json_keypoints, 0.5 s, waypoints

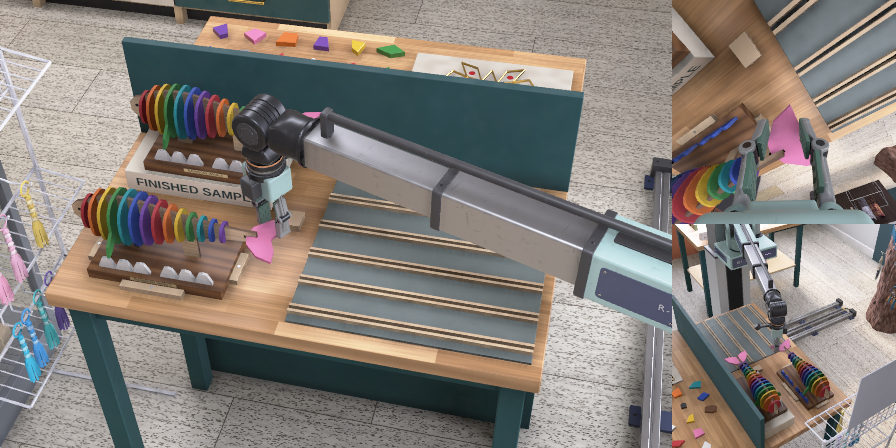R 892 -265 105, -1 0 -100, -85 52 1, 38. Base. Camera 412 955 1384, 20 -68 -70, -97 -25 -4
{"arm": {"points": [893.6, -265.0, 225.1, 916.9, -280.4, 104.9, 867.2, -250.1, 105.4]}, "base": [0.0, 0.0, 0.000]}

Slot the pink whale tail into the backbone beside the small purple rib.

{"arm": {"points": [908.5, -265.7, 225.2, 928.1, -278.6, 105.1, 886.9, -253.3, 105.4]}, "base": [0.0, -0.1, 0.000]}
